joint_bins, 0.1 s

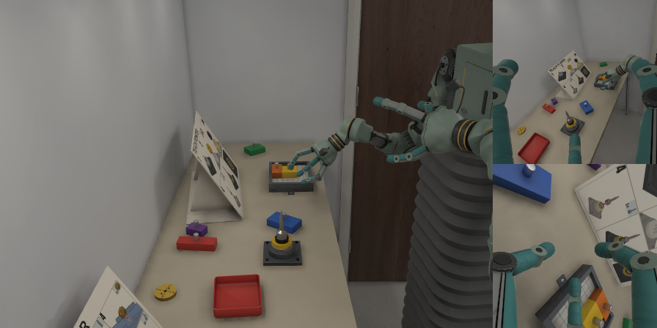R joints 5 27 -8 122 40 -83 102, 526 -283 116, 78 5 -62, 37 -84 39, 57, tips 0 -37 146, 31 18 146, -32 19 147. L joints 26 32 30 139 -110 103 -112, 382 205 457, 49 -87 -10, -82 -50 27, 142, tips 0 82 147, 71 -41 147, -71 -41 147. Torso joints 490. Base. Camera 749 1150 799, -3 -91 -40, -100 5 -5

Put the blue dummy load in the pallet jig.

132 118 120 126 122 121 130 103 128 128 128 128 128 128 128 128 128 128 128 128 128 128 128 128 255 128 128 128 128 128 128 128 128 128 128 128 128 128
